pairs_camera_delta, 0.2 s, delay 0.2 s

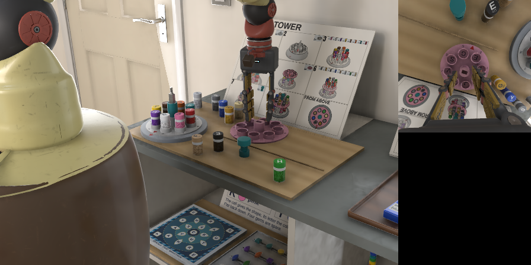R 163 -55 1326, 5 92 39, -92 -11 38, 40. Base. Camera 550, -5 -92 -40

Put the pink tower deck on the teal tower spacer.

position x=+0 y=+16 z=+7 rotation rx=+0.1 ry=+0.0 rz=-0.1
